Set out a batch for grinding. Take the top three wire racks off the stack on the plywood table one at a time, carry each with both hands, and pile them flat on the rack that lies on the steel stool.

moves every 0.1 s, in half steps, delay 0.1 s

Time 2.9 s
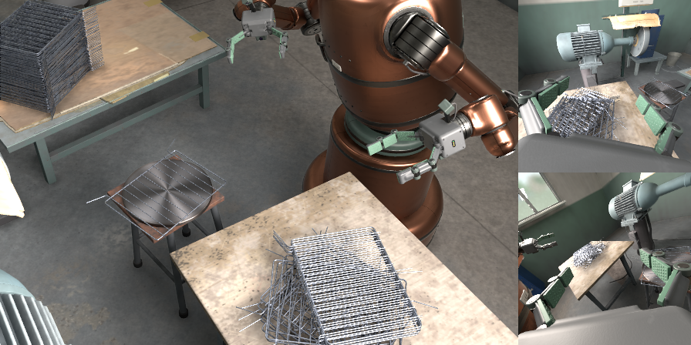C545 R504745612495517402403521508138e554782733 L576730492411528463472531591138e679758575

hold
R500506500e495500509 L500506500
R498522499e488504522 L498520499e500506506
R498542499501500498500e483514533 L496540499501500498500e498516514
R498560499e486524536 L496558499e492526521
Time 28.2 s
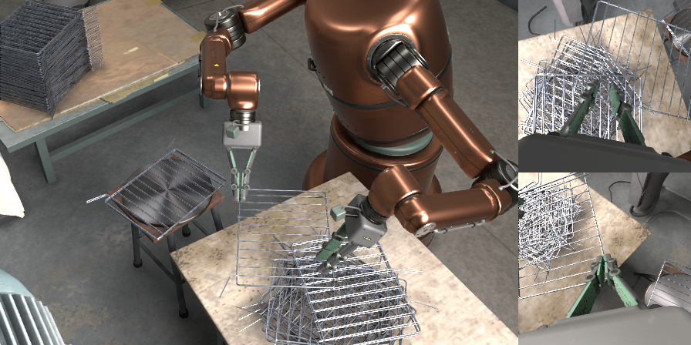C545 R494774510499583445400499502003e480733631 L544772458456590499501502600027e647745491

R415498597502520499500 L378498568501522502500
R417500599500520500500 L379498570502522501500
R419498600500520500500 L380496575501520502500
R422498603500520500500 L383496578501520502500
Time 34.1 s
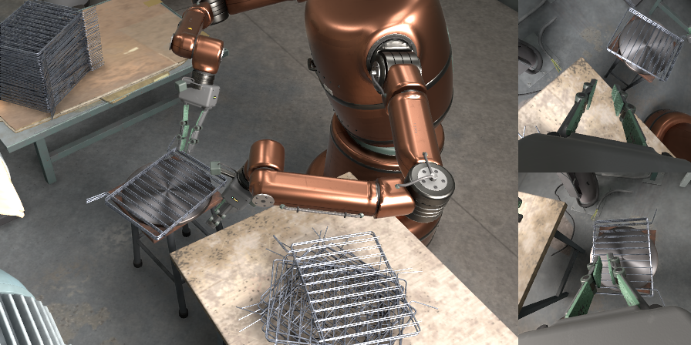C545 R458783559478584450408500540015e467744679 L485780494458589517539501592037e596730472

R561468407498476501500 L605472427499478498500e607506517
R566474404498476501500 L609476426498476499500
R568478403498476501500 L616482424498474499500
R573482402498476501500 L620486425500474500500
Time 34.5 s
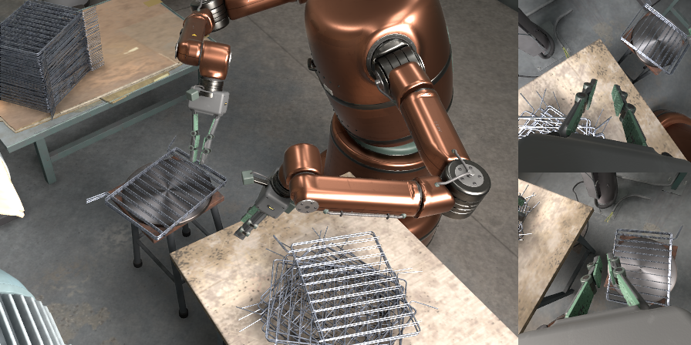C545 R469778543485583447404500526015e468741665 L503775482456589511527502596037e615730474

R574486404498476499500 L623490424501474498500
R576490405498476499500 L623492428499474498500
R578494405498476501500 L623496428499474498500
R580494406498476501500 L624498433499474498500
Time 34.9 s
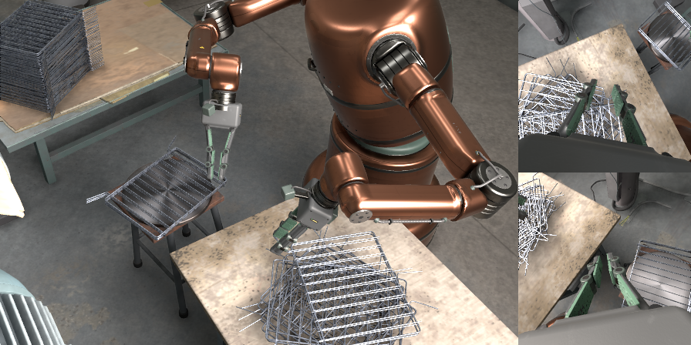C545 R482775526493583445401500512015e472739649 L524773470455589504512502599037e634737482

R583496409498476501500 L626502435501476498500
R583498411496476501500 L629502438501476498500
R584500413496474501500 L629504438498474499500
R586500414496474501500 L630502441498474499500
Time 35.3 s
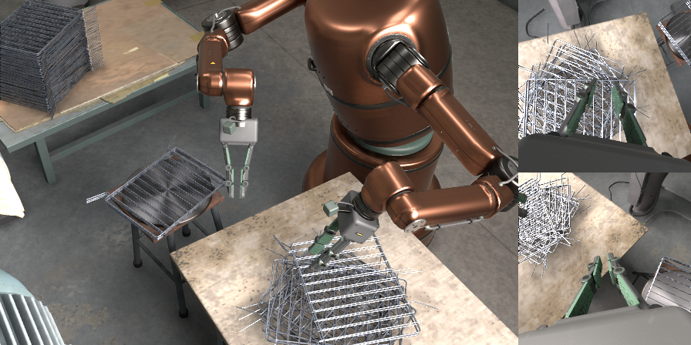C545 R496775510501583444400499498015e480737634 L545773459455589498498502600037e649742491

R588500414498476501500 L630504442498476499500
R590502415498478501500 L629504444501478498500
R589502417498482501500 L628506448501480498500
R589504419498486499500 L626506450501484498500
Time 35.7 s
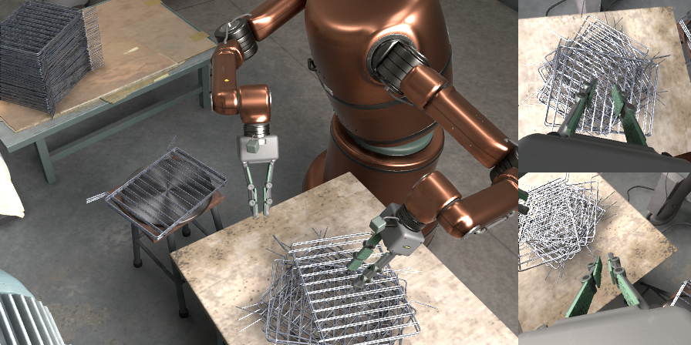C545 R511776495509582444401499483015e490735619 L567774449456589491484502599037e661744503

R580506427498490499500 L616508455500488500500e537508547
R572506435498494499500 L602508460498492499500e529508539
R555508451498496501500 L581508470
R541506464 L560508477499498498500
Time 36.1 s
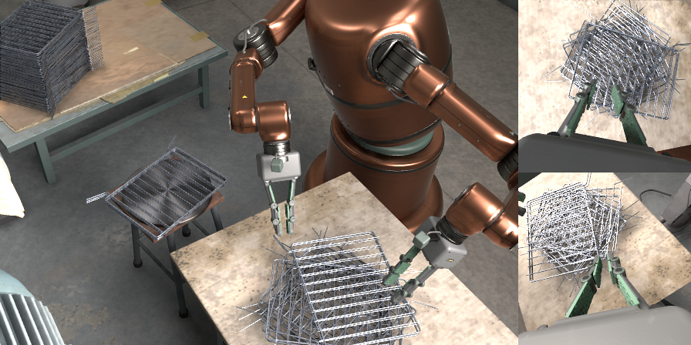C545 R525777483513582444403499477015e504732607 L587775441456589488477502597037e668745511

R525504476 L539504486
R517500484 L525504492
R508500492 L514502495
R505502497 L507500498
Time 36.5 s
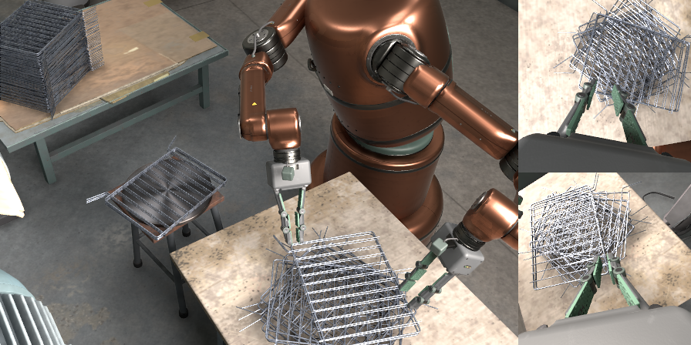C545 R530778478513582444403499476015e510731602 L594776439457589487477502597037e670745514

R502500499
hold
hold
hold
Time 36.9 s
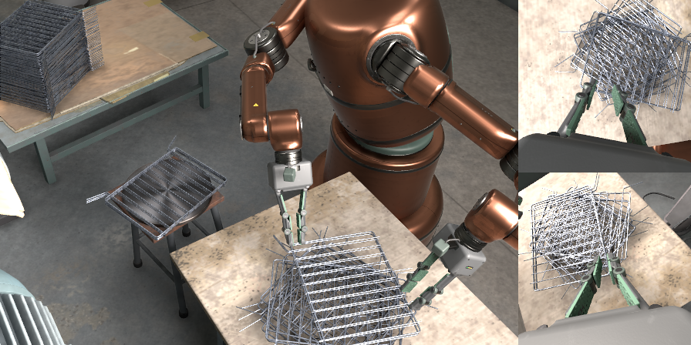C545 R530778478513582443403499476015e511731601 L595776438457589487477503597037e670745514

R501508498 L496508501
R502518494 L492520500
R503534488 L488536499
R504540487 L487542496502500501500
R503536488 L490538497
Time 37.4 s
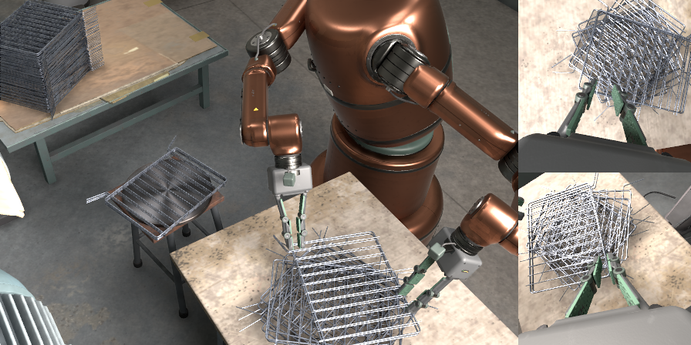C545 R530782477513582444403499476015e513732601 L593780438457589487477503597037e670746514

R502526492 L492528498
R501518496 L496520499
R501514498 L498514499
L498510499
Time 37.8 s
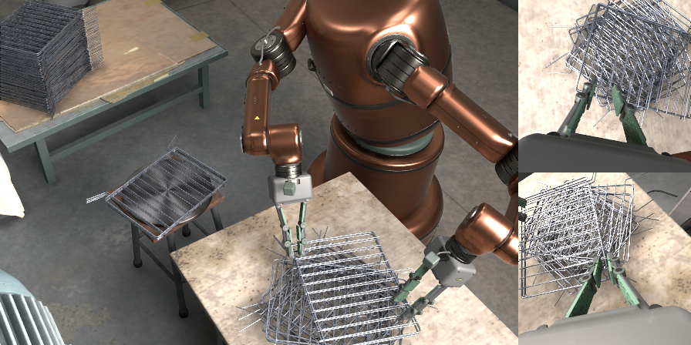C545 R531787475513581443403499476015e516734599 L592785437457589488477502597037e669749514

R500504500
hold
R500500500502500501485 L501498502500500500475
hold
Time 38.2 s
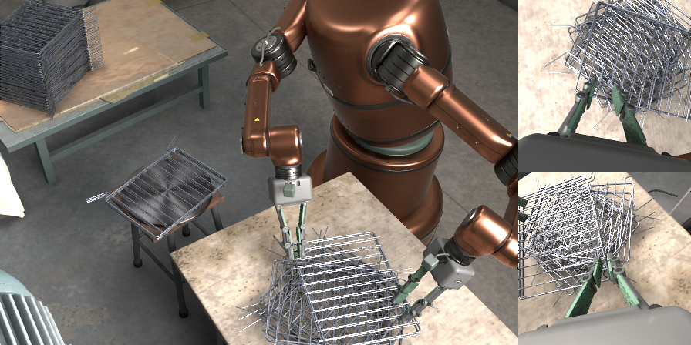C545 R531788475513581443403499476015e517734599 L591786437457589488477502597037e669750514

hold
hold
hold
hold
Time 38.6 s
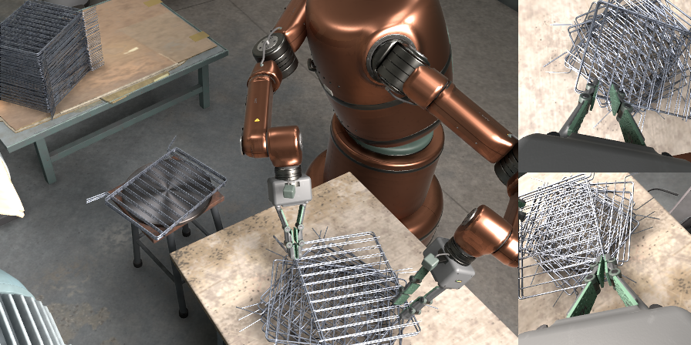C545 R531788475513582444403499476004e517734599 L592786437457589488477502597027e669749514

R502496501 L500496500
R502490501 L500490500
R502480501 L500480500
R501464502 L499464502e500490494
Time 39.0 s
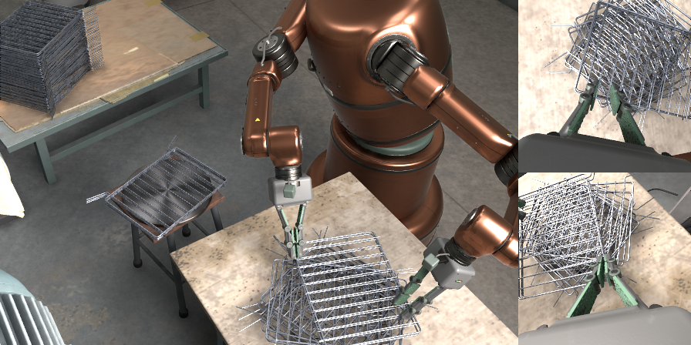C545 R531787475512582444403499476003e518733599 L592786437457589488477501597027e669749514

R499450502 L499450502
R499448502 L499448502
R499456502 L499456502
R501474502 L499474502
